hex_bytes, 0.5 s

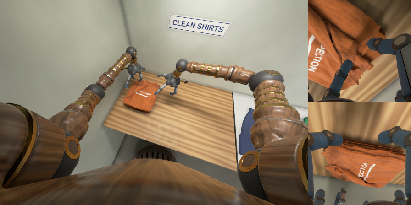R 117 746 575, -24 97 8, -78 -15 -61, 174, tips 0 -55 177, 60 0 179, 0 139 161, -137 0 162. L -179 775 715, -2 100 -3, -84 0 54, 49, tips 0 34 179, 146 0 158, 0 -34 179, -146 0 157. Base. Head 5 60. Camera 1735, 0 87 50, 100 0 0

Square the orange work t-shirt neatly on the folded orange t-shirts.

8008008008008008001B780080080080080080080080080080080080077683D93183D8B26B3BF9800800800800800800800800800800800800800800800800800
